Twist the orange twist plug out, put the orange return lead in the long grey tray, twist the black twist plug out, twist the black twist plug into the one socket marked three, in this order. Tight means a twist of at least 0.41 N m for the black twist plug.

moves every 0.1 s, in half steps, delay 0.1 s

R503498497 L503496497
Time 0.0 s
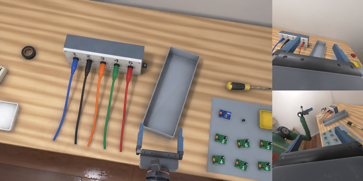C569 R698735285402511518521530593110e783832212 L524732307510514598599504489110e517840207

L493498507497500503500
L482502526492498506492
L464510551485498511500
L450516571480496517491
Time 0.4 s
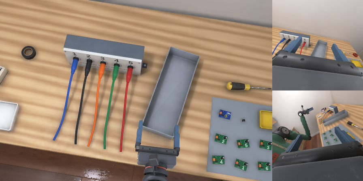C569 R698735285402511518521531593110e784832212 L520733313509520598599507489102e511836208

L441524584477496520500
L439528585476494521492
L440534581475494518500
L440538581475496518492
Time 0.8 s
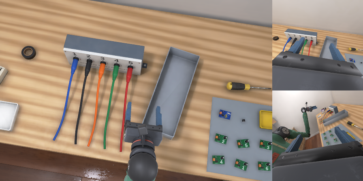C569 R698735285402511518521531593110e784832212 L507739330502537593598519490085e498824211

L440544581478496518500
L443548578480496517491
L446556575481496515500
L448560572482496516492
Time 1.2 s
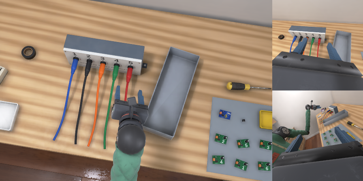C569 R698735285402511518521531593110e784832211 L497748345496549587596527489068e491815213

L450566571484496515500
L451570566485496513492
L454574563486496512500
L456576560488498511491e494482522
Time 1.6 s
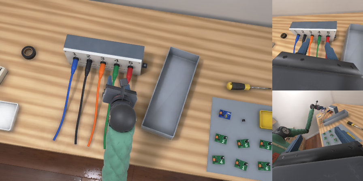C569 R698735285402511518521531593110e784832211 L485765362488559580593536488052e485806216

L459582557489498509500e498488523
L460586553490498508492e502494521
L468576544492498506500e504498520
L476558532
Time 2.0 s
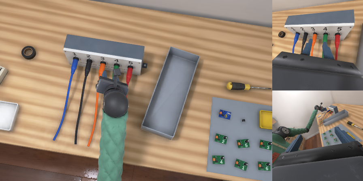C569 R698735285402511518521531593110e784832211 L477782373484564575591540486035e485804220

L487536518497500503500
hold
L501498499
hold
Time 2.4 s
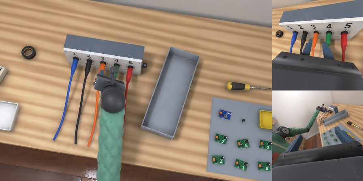C569 R698735285402511518521531593110e784832211 L475787376483565574590541485035e485805220

hold
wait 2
L501492496
hold
L501492496
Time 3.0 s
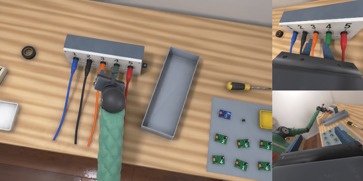C569 R698735285402511518521531593110e784832211 L475787376483565574590541485035e485805220

hold
hold
L496506504497498506500
L491518513494494513500
L482536529488492519500
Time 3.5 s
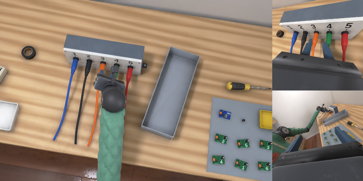C569 R698735285402511518521531593110e784832211 L474789377479566573589544486035e484803221

L475548542486490522500
L473554548487492515500
L477546544492494506500
L483532531494496500500e519502542
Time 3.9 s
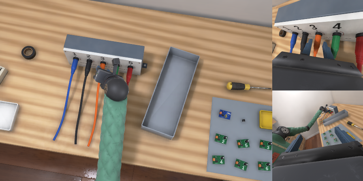C569 R698735285402511518521531593110e784832211 L469800386468569565585552487035e484798230

R501496496 L490520520496498502500
L496506507
L500500500
hold
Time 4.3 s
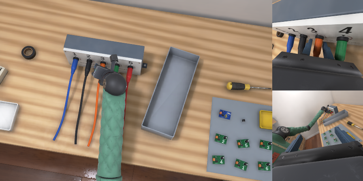C569 R698735285402511518521531593110e784832211 L467803389467570563584552486035e486798233

hold
L501496499500500500475
hold
hold
hold
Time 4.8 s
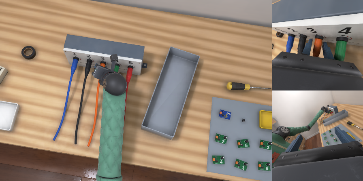C569 R698735285402511518521531593110e784832211 L467803390467570563584552486022e486798233

hold
hold
L503496497500500497500
L504496496498498485500
L507498495496498469500
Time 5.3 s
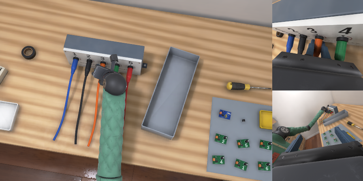C569 R698735285402511518521531593110e784832211 L467803390469571563586549486021e486798233

L508498497495500458500
L508498497495500458500e523512531
L508498497495498458500
L508498497495498458500
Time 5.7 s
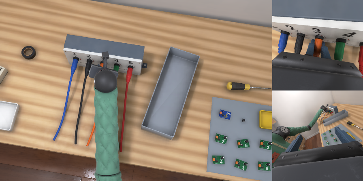C569 R698735285402511518521531593110e784832211 L468803389488579560595527484021e488799236

L508498497494498459500
L508496497494498459500
L508496497495498461500e526508537
L508496497495498461500e527508538
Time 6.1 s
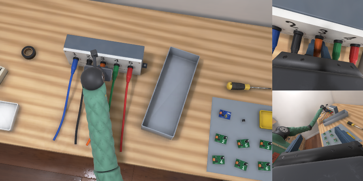C569 R698735285402511518521531593110e784832211 L470804389514582556598494484021e492800243

L508496497495498461500e525504538
L508494497495498461500e523500537
L508494497494498462500e523498537
L508494497494498462500e522498539
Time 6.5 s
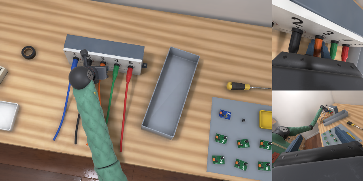C569 R698735285402511518521531593110e784832211 L471803389537577552593466485021e496801249

L508494497494498468500
L506494497496498475510
L504496498499498486509
L503496497
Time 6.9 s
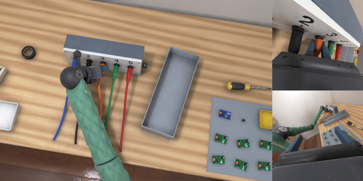C569 R698735285402511518521531593110e784832211 L472803389550570550585449486027e498801252

hold
L500496497500500503500
L499496499504500514500
L496496499507498528500
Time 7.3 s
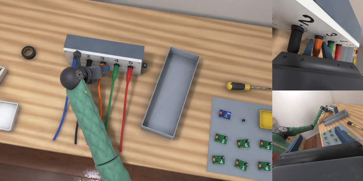C569 R698735285402511518521531593110e784832212 L472803389548571551586451486030e498801252

L494496497509498535500
L494494497510498536500e493506481
L496492499510498536500
L496494499510498536500
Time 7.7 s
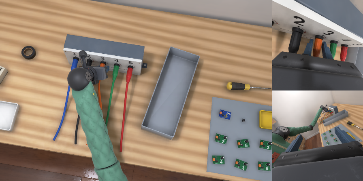C569 R698735285402511518521531593110e784832211 L471803389529577557596476485030e495802246

L496494499510500536500
L497494497510500536500
L497492497510500536500e493506481
L497492497510500536500e495508482
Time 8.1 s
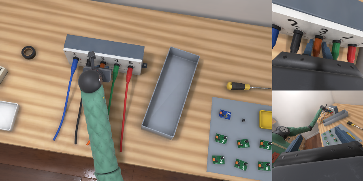C569 R698735285402511518521531593110e784832211 L470803389511578561599499484030e492803241

R503498497 L497492497510500536500e495506482
L497492497510500536500
L497492497510500536500
L498494496510502536500
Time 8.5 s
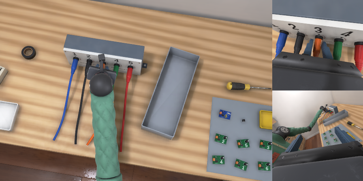C569 R698735285402511518521531593110e784832211 L469802389488573568595529485030e489803234

L500492497510502536500
L500492497509502532500
L500494497505500521500
L500494497503500508500
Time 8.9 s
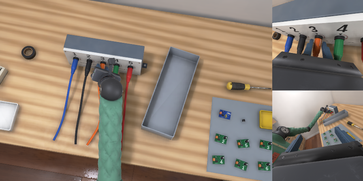C569 R698735285402511518521531593110e784832211 L468801389474565572586549486030e487803229

hold
hold
L503496497500500500480
hold
hold
